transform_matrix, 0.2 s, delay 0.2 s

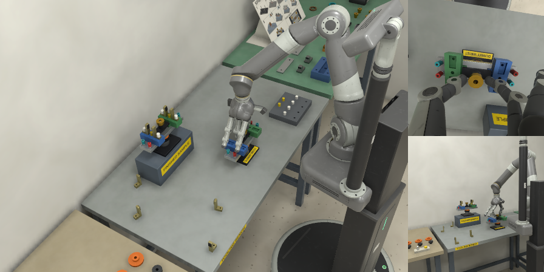R 472 119 144, 0 -2 -100, -27 96 -2, 39, tips 0 -32 176, 30 124 157, 0 30 178, -30 124 157. Base. Camera -455 1213 1494, 53 -49 -69, -72 -69 -6
matrix: -0.962 -0.273 -0.001 0.472 -0.273 0.962 -0.019 0.119 0.006 -0.018 -1.000 0.144; gripper: 0.039; thumb: 0.000 -0.032 0.176; index: 0.030 0.124 0.157; middle: 0.000 0.030 0.178; ring: -0.030 0.124 0.157
base: 0.000 0.000 0.000

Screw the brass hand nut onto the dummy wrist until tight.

matrix: -0.432 -0.902 0.002 0.472 -0.902 0.432 -0.020 0.118 0.017 -0.010 -1.000 0.145; gripper: 0.031; thumb: 0.000 -0.027 0.176; index: 0.030 0.124 0.158; middle: 0.000 0.026 0.178
